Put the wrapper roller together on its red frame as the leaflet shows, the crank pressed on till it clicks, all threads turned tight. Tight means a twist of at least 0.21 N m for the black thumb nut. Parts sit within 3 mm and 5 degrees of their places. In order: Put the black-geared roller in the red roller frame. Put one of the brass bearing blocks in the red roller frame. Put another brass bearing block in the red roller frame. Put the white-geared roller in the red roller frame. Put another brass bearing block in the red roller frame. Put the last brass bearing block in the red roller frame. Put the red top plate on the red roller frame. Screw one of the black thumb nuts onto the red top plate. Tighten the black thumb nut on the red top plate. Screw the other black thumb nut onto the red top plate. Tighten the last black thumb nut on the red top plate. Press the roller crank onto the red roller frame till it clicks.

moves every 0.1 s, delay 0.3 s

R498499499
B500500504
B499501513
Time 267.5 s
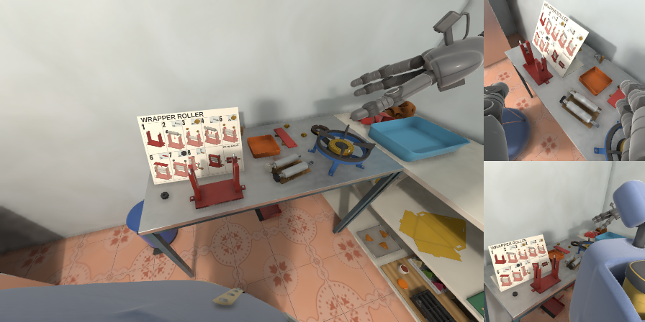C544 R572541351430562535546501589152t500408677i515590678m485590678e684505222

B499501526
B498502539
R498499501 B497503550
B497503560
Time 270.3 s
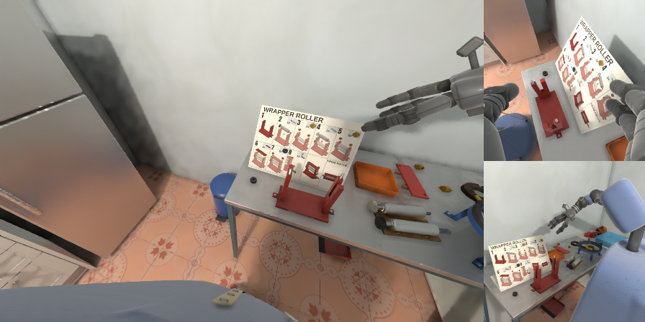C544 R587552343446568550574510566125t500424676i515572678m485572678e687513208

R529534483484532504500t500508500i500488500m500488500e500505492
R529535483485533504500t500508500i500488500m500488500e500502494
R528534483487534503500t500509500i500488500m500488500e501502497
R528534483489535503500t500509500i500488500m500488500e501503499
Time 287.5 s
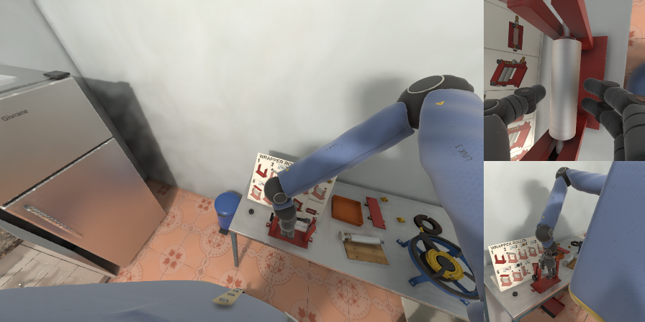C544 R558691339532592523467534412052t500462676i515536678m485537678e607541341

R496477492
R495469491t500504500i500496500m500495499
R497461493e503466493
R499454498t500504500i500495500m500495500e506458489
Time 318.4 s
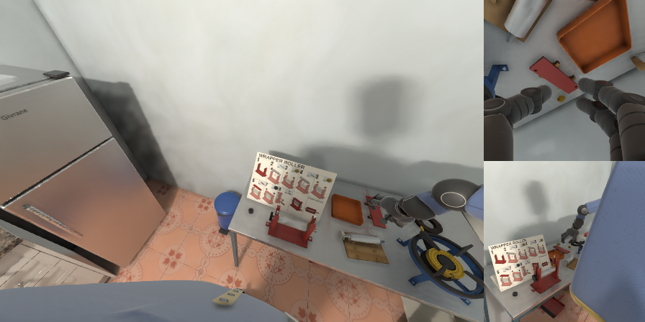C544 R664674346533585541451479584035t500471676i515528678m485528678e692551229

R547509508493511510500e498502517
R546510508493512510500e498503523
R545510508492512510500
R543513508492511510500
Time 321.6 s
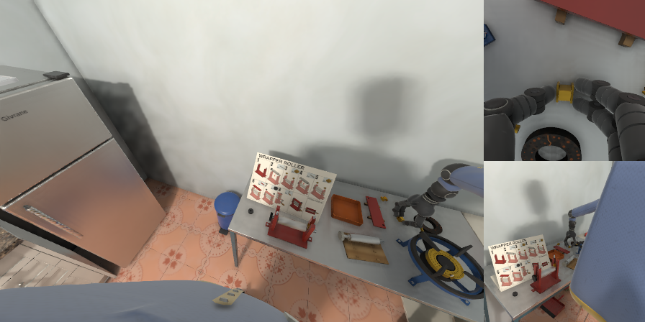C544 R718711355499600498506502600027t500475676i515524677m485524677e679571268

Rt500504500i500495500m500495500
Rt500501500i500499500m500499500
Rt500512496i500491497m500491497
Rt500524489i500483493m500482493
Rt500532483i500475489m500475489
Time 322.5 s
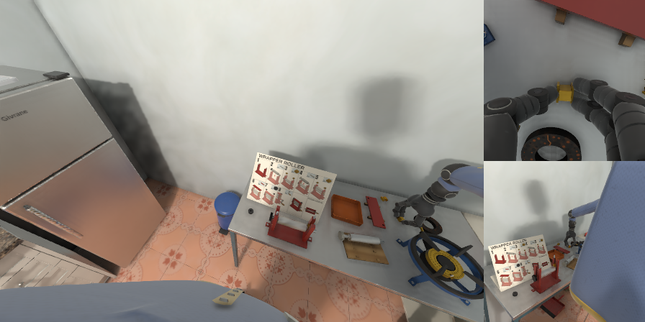C544 R718712355499600498506502600018t500481675i515521678m485521678e679571268

hold
hold
R499497498
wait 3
R493489499501499499500
R486480499502498497500
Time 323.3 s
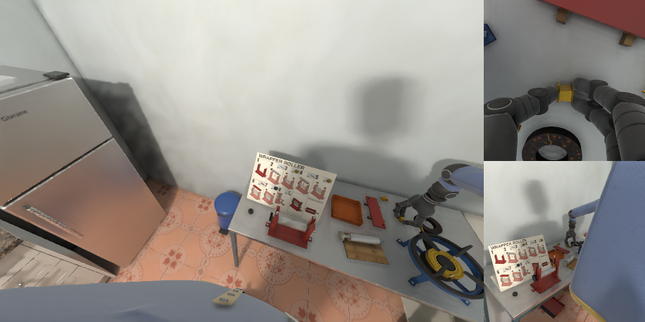C544 R718711354499600498506502600018t500481675i515521678m485521678e679571268

R475477497505496494500e512491469
R465478496508493491500e515494458
R459479496510492489500
R453480497511491489500
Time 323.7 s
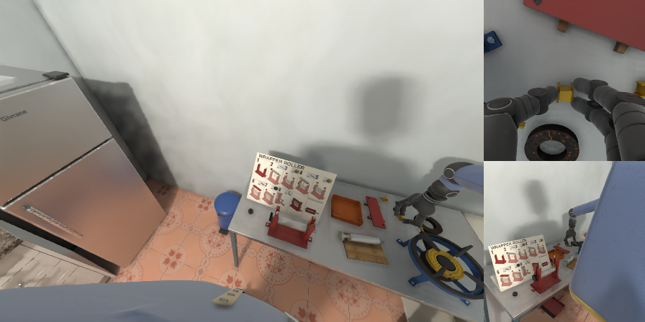C544 R712706354504600502502498600018t500481675i515521678m485521678e683567259

R451481498511490489500
R450484497510490489500e505498476
R448485496510490489500e504496481
R447484496510490490500
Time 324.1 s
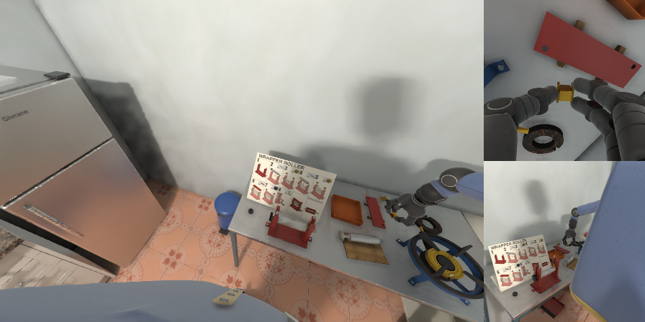C544 R694697354520596519487483598018t500481675i515521678m485521678e689563242

R447483496508490491500
R447483497507490492500
R448483497506489493500e501500498
R448484497505489495500e500499501
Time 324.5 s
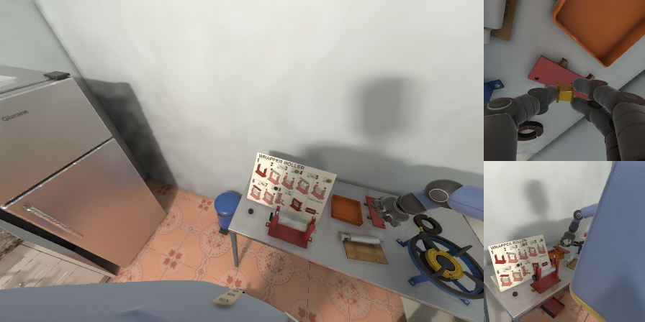C544 R671691353531588536469473591018t500481675i515521678m485521678e690563235

R447483497503490496500e500502506
R447483497502490497500e497501511
R448483497501490498500t500529486e497497515
R449483497500490498500
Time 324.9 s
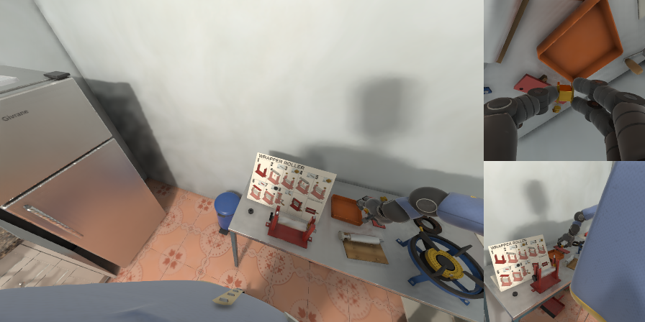C544 R649683352532582547453470583018t500481675i515521678m485521678e690563237

R448482498500489499500
R448482498499489500500e494496521
R448483497499490500500e492494527
R448483497498490500500e491493531
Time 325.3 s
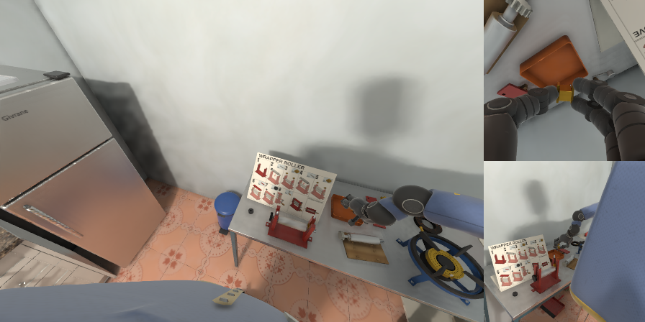C544 R629677351527581552441471575018t500481675i515521678m485521678e689561244

R448482498497489501500e489490532
R448482499495489501500e486488537
R448482498493490502500e484485540
R448481499491490503500e481481539
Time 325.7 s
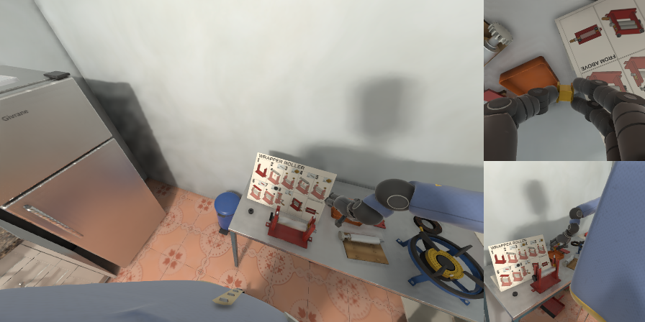C544 R607670350519582555430472565018t500481675i515521678m485520678e685559257

R448482499489489503500e480480540
R449481499488489503500e478479539
R449482499486489503500e475479539
R448482499485490503500e470473541
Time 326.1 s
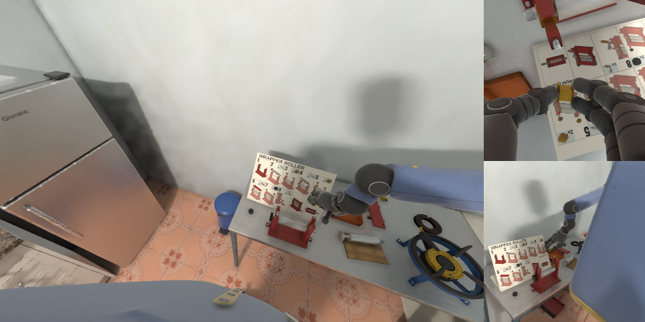C544 R582662349506589546419477555018t500481675i515521678m485520678e675550281

R449485500484490502500e466473542
R450489501484490502500e466483539
R452499501484490502500e466496537
R457510500484491501500
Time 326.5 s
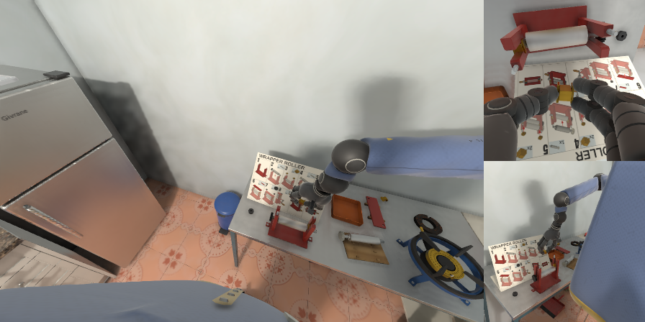C544 R562656348498595530413483547018t500481675i515521678m485520678e664541296

R472519500486493501500t500528487i500473488m500473488
R486521501491495501500
R496514500496497500500
R499504499499499500500
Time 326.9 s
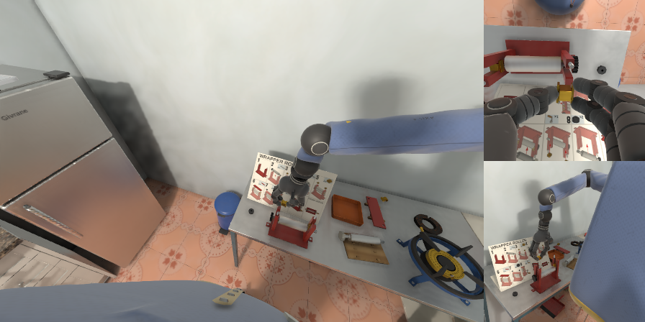C544 R543660347494600503407493536018t500480675i515521678m485520678e646539317

hold
hold
hold
hold
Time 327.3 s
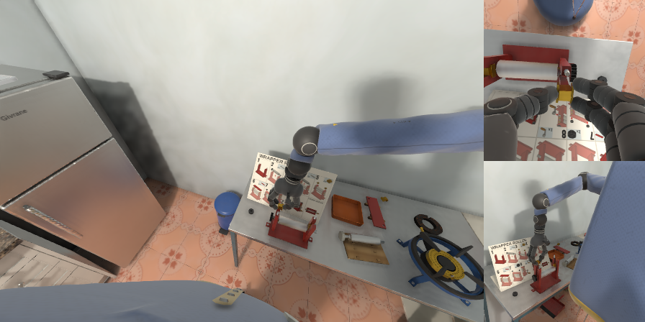C544 R542664347493600499406494534018t500480675i515520678m485520678e644542318

hold
R499500500
hold
hold
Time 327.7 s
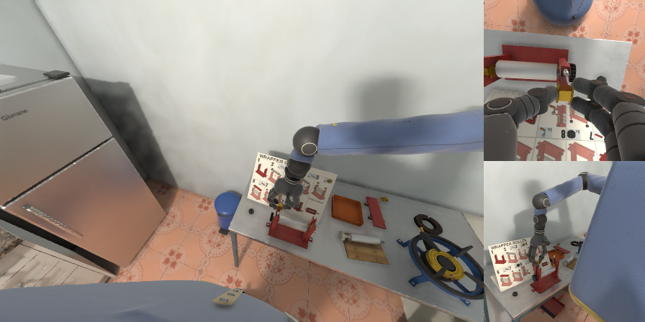C544 R542664348493600499406494534018t500480675i515520678m485520678e644542318

hold
R498499499
R497501498
R497503497500500499500
R497504497
R497504497499500499500
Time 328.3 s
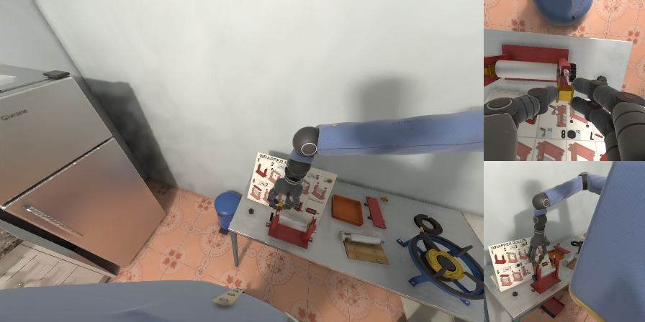C544 R542664348493600499406494534018t500480675i515520678m485520678e644543318

R497503498
R497503498500499499500
R498503498
R498504499
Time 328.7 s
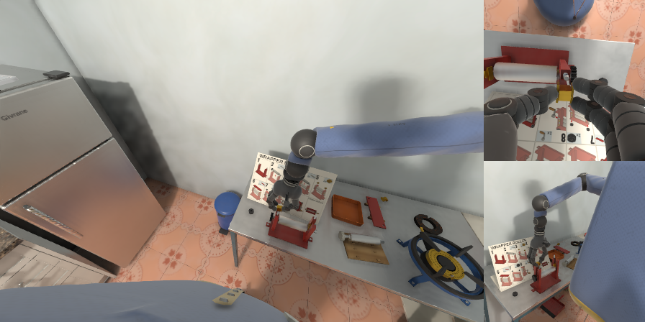C544 R541666347495600499406495534018t500480675i515520678m485520678e643544320

R498504500
R499504500e499503500
R499504499e499501500
R498504499
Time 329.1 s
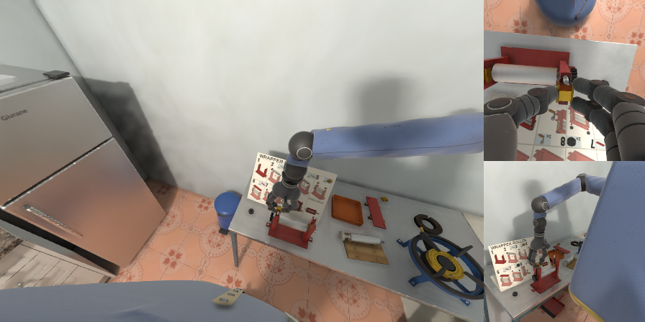C544 R541669346495600498406496533018t500480675i515520678m485520678e641546321

R499504499
R499503499
hold
hold
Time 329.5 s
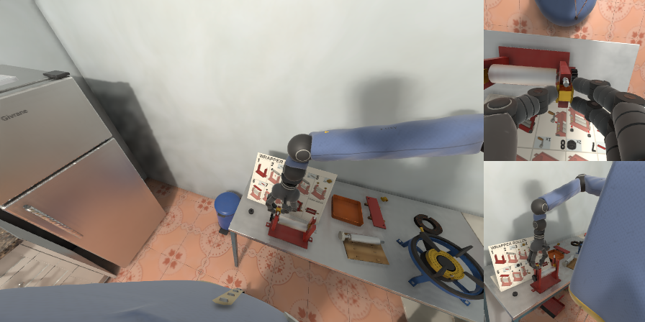C544 R541671346495600499406496533018t500480676i515520678m485520678e641546321

hold
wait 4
R498504499
R498510499
R498514499
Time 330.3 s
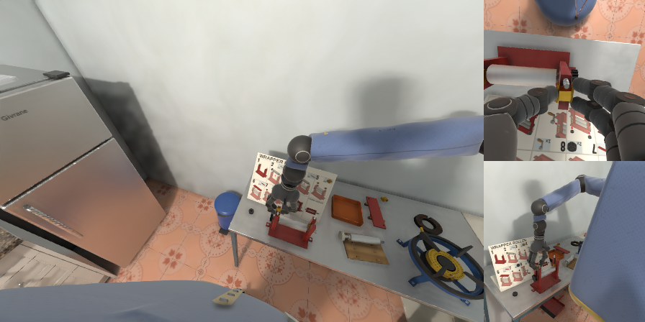C544 R541672346495600499406496533018t500480676i515520678m485520678e641547321

R498515499
R498516499
R498516499
R498511499
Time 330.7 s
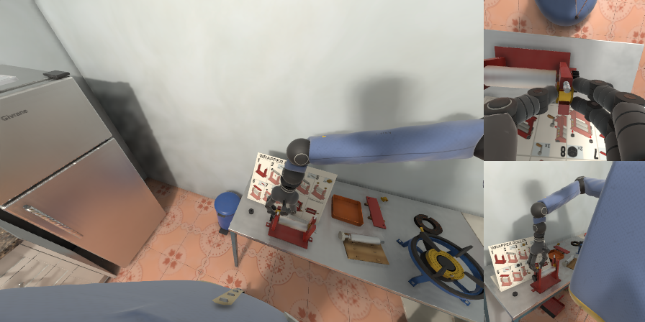C544 R541677346495600498406496533018t500480676i515520678m485520678e640552322

R498505499t500522491i500480492m500480492
R498501499t500508498i500493498m500493498
Rt500499500i500501500m500501500
Rt500498500i500502500m500502500
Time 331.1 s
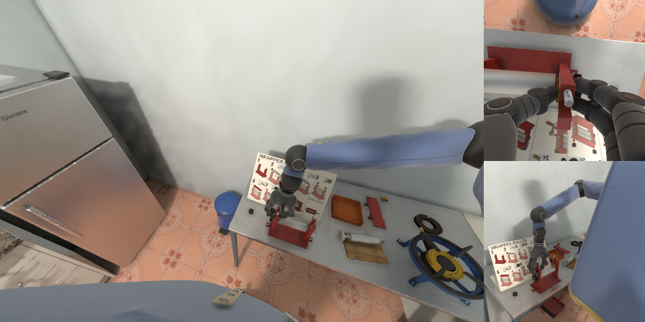C544 R541683346495600498406496533018t500480676i515520678m485520678e640556322

Rt500497500i500503500m500503500
Rt500496500i500504500m500504500
Rt500495500i500504500m500505500
Rt500494501
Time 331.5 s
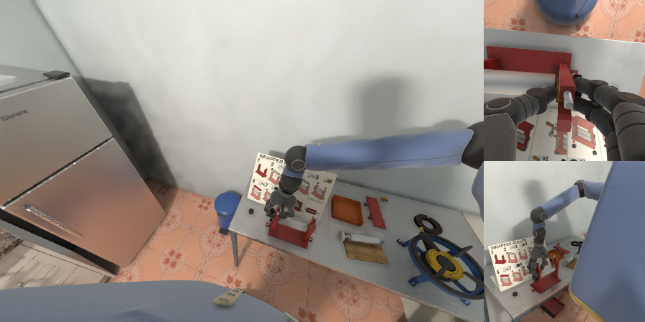C544 R541683346496600499406496533022t500478676i515522678m485522678e640556322

Rt500494501m500502500
Rt500494501
Rt500494501
hold
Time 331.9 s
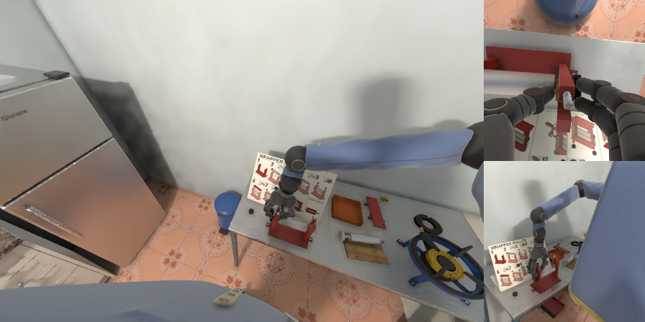C544 R541683346495600499406496533030t500474676i515526678m485527678e640556322

hold
Rt500497501
hold
Rt500498501
R499495499
R499489499t500499501
R499481500t500502500
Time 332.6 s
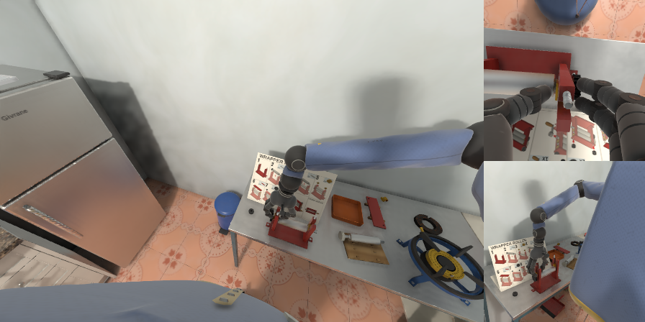C544 R541683346495600499406496533034t500470676i515527678m485527678e640556322

R499473500501501500500t500498500i500506500m500505500
R499462499505504501500t500493500i500510500m500510500e511474490
R501455497509507503500e520471481
R511452495513510504500e533473468
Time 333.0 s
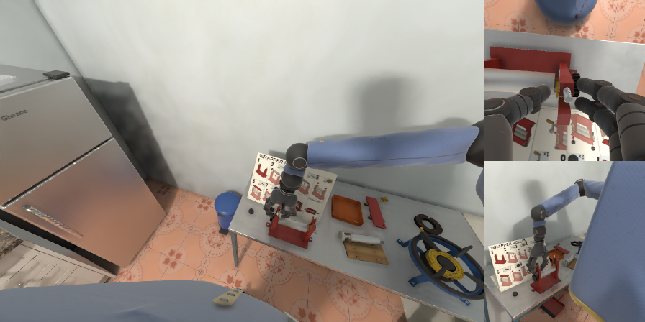C544 R541677346495600499406496533035t500469677i515527678m485527678e641551321

R521455494516512505500e542476457
R530470492515512506500e545482449
R537484491514512505500e549497442
R540494491512511505500e548511437
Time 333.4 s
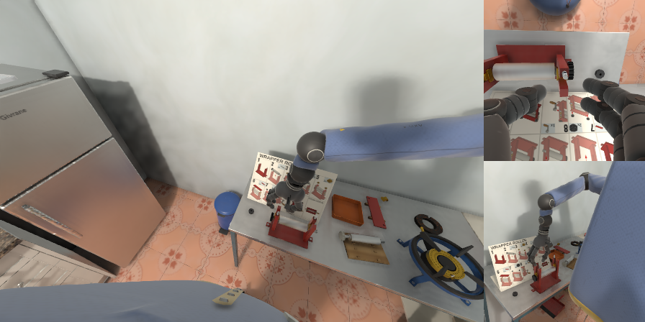C544 R545658345491598516411485543051t500462677i515536678m485536678e654538309

R539501491511510504500
R538506491510509504500
R538508491509509504500
R539510491508509505500
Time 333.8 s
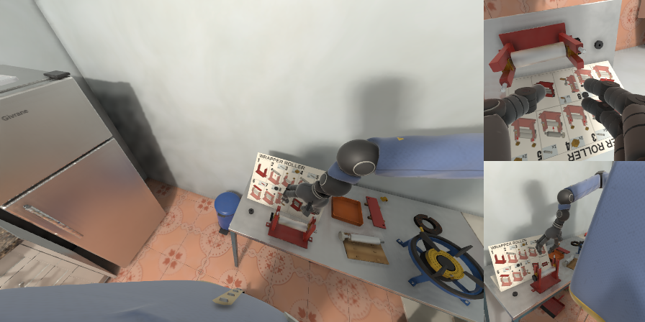C544 R558651343488593535420470552052t500462677i515536678m485537678e668537291

R539510491506509505500e530526419
R540510491505509505500e523521419
R541510492504508506500e518517417
R544511492503509507500
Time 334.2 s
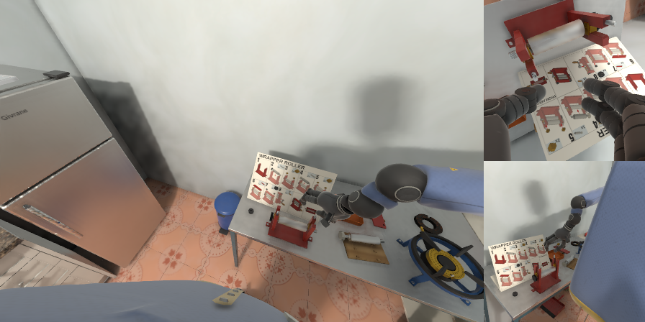C544 R578655339488586549432457559052t500462677i515536678m485537678e687552253

R548511491501510508500
R549512490498510509500
R549512491496510510500e501500443
R550511492494511512500e498497453
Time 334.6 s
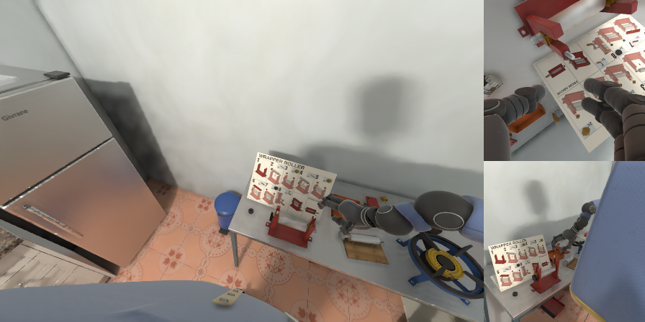C544 R598661336487583555445448565052t500462677i515536678m485537678e692558221

R550512492492511513500e499497460
R549514492491511513500e498499471
R548517492489511514500e498501484
R545524493487511516500e500501494
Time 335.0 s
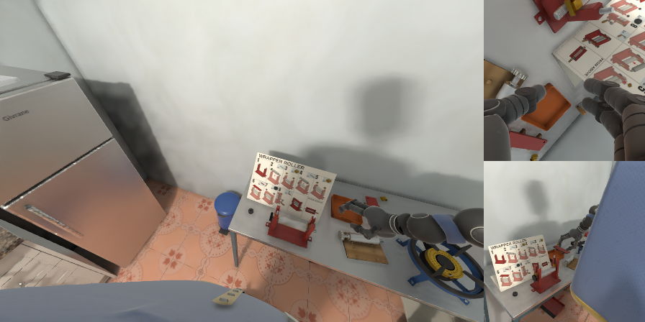C544 R617666333483584552462446575052t500462677i515536678m485537678e692558205

R540530494487511517500
R532537495486511517500
R522541496486511517500
R511537498489509513500
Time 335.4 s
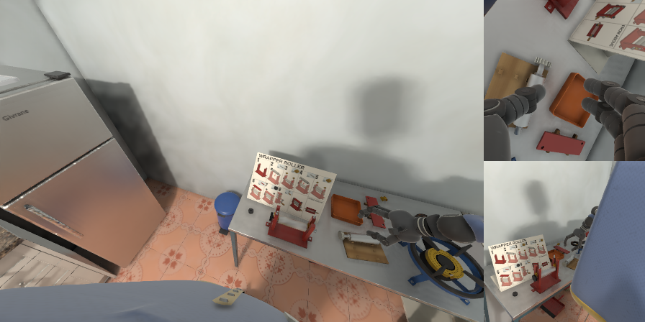C544 R638674330471586542488453587052t500462677i515536678m485537678e692557198

R503526499493505508500
R499512499497502503500
R498502499499501500500
hold
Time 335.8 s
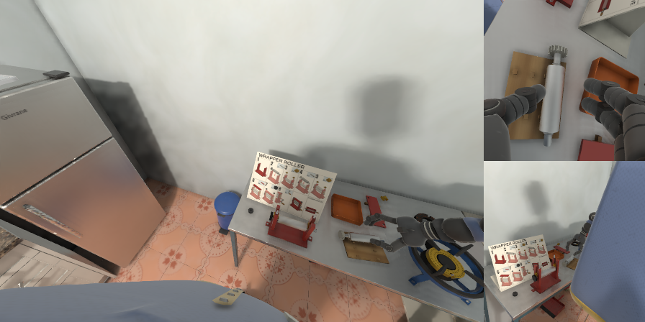C544 R649692327455584530513473595052t500462677i515536678m485537678e692563208

hold
hold
hold
R499498501
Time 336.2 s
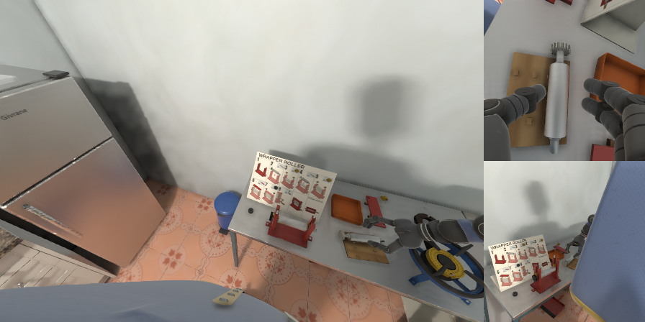C544 R649694327454584529514475596052t500462677i515536678m485537678e692563209

R499498501
hold
hold
R498504499
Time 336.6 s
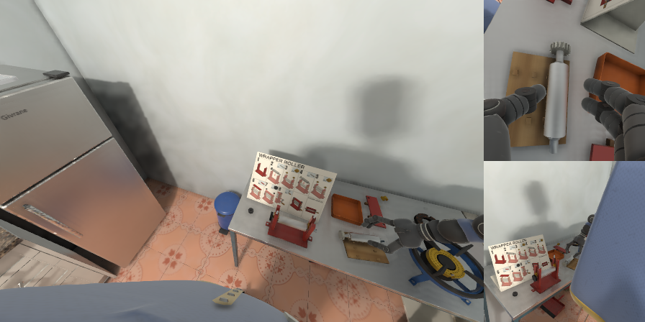C544 R649694328454584529514475596052t500462677i515536678m485537678e692563209

R497511500
R497516500501500500500
R497517500
R498518499
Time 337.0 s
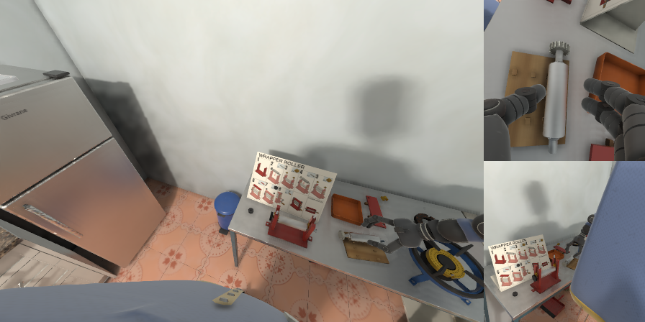C544 R649695328454584529514475596052t500462677i515536678m485537678e692563209

R498517499t500501499
R498514499t500506498i500496499m500496499
R498508500t500502500i500498500m500497500
R499503499t500507499i500495499m500495499
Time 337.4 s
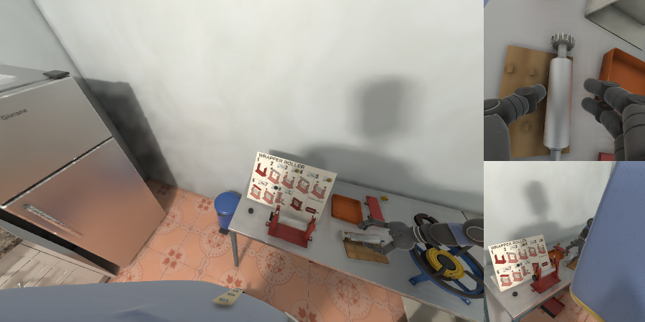C544 R648703328454583530514474596052t500462677i515536678m485537678e692567212

Rt500499500i500500501m500501500
Rt500508499i500493499m500494499
Rt500518495i500485497m500485497
Rt500530489i500476492m500476493
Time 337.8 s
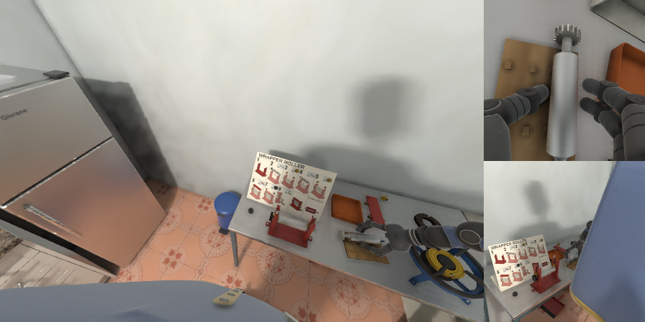C544 R648708328454583530514474596045t500466676i515534678m485534678e691569214

Rt500528488i500478492m500477492
Rt500529487i500476492m500475492
hold
Rt500529488m500475492
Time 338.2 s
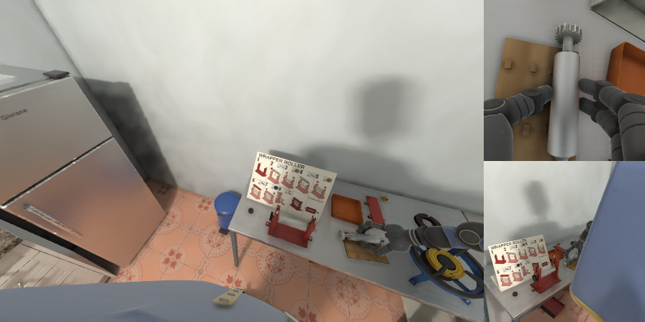C544 R648708328454584530514474595032t500474675i515527677m485529677e691569214

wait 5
R499498499
hold
hold
R498487499
R498474499e501489492
R499459500500501500500e501482486
R499447499499502500500
R498443498499502500500
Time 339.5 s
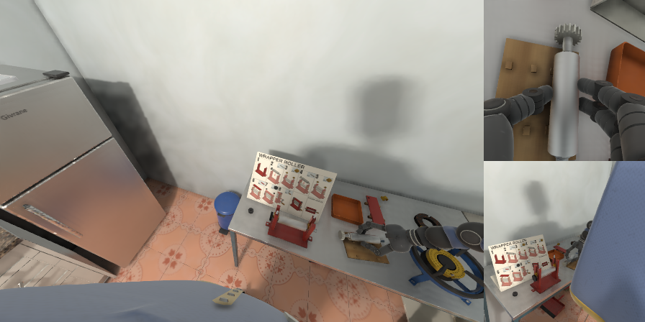C544 R648707327454584530514474595031t500474675i515526677m485528677e691568212

R495445500499502500500
R489448501499502501500
R483449503500502501500
R473455503500502500500e500489493
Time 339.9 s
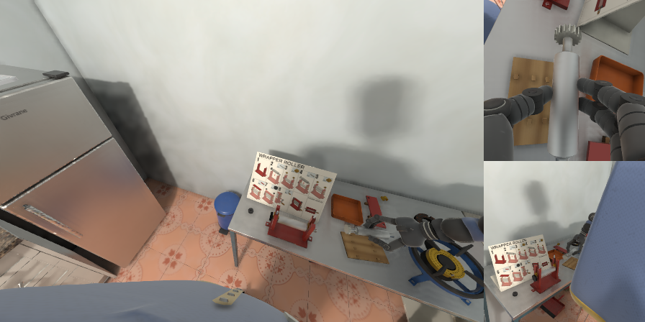C544 R648685327455584531517474595031t500473675i515526677m485528677e692560203

R464461503499502500500e500489500
R457469505499502501500
R453478506499502501500
R451485506500502500500
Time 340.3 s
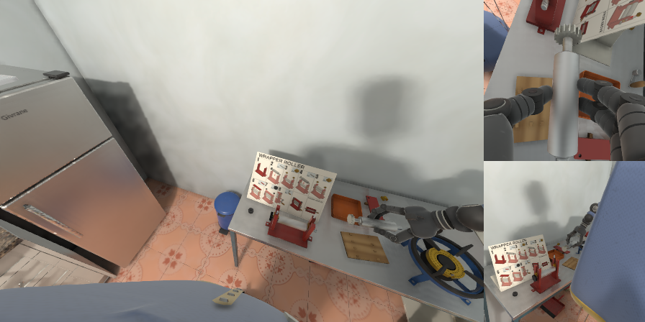C544 R638665329456584532521475595031t500473675i515526677m485528677e691555199

R449489506500502500500
R448491505500503501500
R448491506500503501500e501498526
R449491505500502501500e501497532
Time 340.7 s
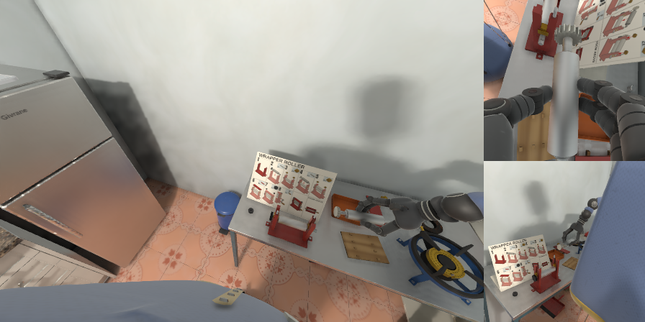C544 R619657331457584532524476594031t500473675i515526677m485528677e692555207

R449490505500502501500e499499533
R449491505500502501500
R449492505500502500500
R448495505499502500500
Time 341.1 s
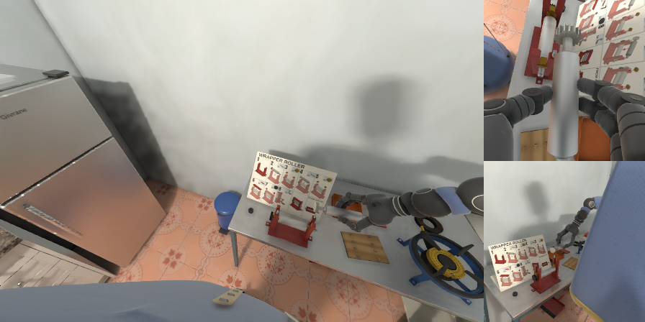C544 R599654334458584534528477593031t500473675i515526677m485528677e692554218

R448498506499502501500
R451507506500502501500e490506545
R456514504500502501500
R471519501
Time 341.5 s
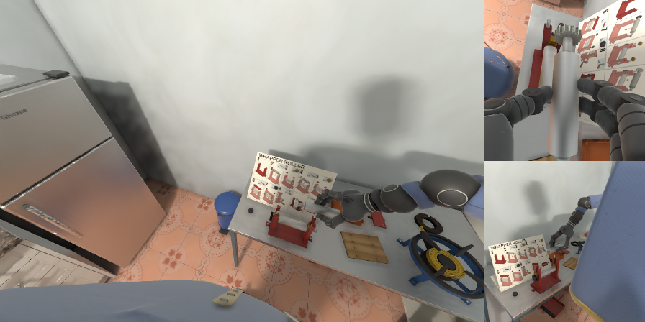C544 R577653337459585534531478592031t500473675i515526677m485528677e690555237

R488520500501501500500
R498511499501501500500
hold
Ri500478492m500475490
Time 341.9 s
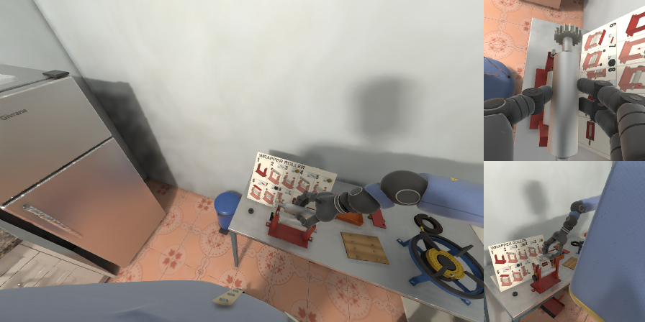C544 R559661338459584535534479592031t500473675i515526677m485528677e685563256

hold
hold
hold
R499499499
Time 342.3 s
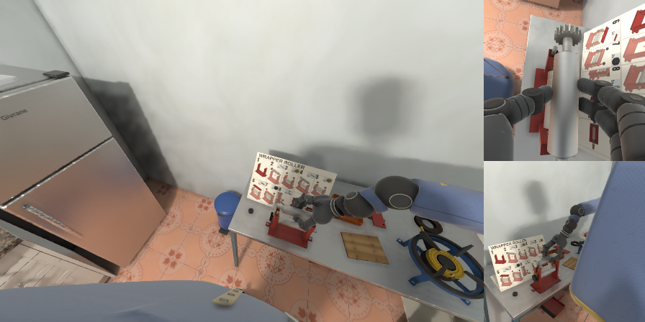C544 R559663339459584535535479591031t500473675i515526677m485528677e685564257

R499500499
R498501500
R498502500
R498502500499500500500
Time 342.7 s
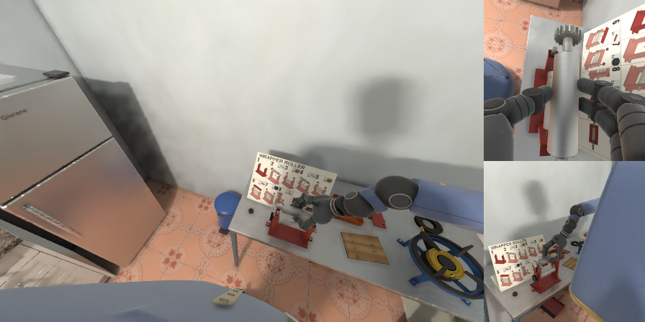C544 R559664339459584535535479591031t500473675i515526677m485528677e685564257

R498502500
R498502500
R498502499
R498501499e502499497
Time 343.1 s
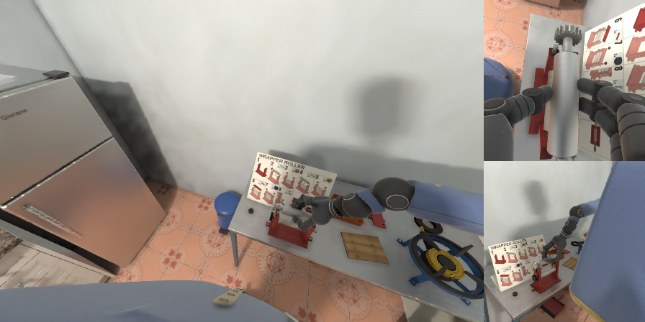C544 R558666339459584535535479591031t500473675i515526677m485528677e685565257

R499502499
R499502500
R499501500
R499502499
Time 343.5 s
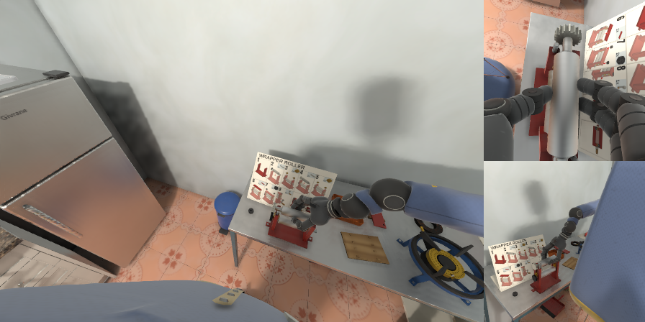C544 R558668339459584535535479592031t500473675i515526677m485528677e684566258

R499502498
R498502499
R498502499
R499502499
